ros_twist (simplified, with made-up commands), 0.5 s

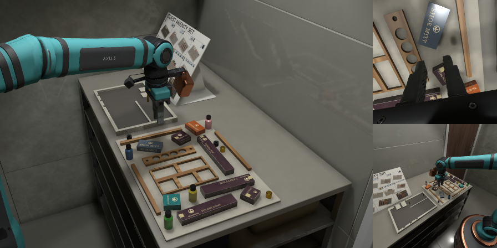R 539 281 124, 0 -1 -100, -8 100 -1, 25. Camera 311 -718 744, 26 81 -53, 95 -31 1

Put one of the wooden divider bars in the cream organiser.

twist: {linear: {x: -0.018, y: 0.088, z: -0.120}, angular: {x: 0.01, y: 0.01, z: 0.02}}
gripper: {position: 0.025}
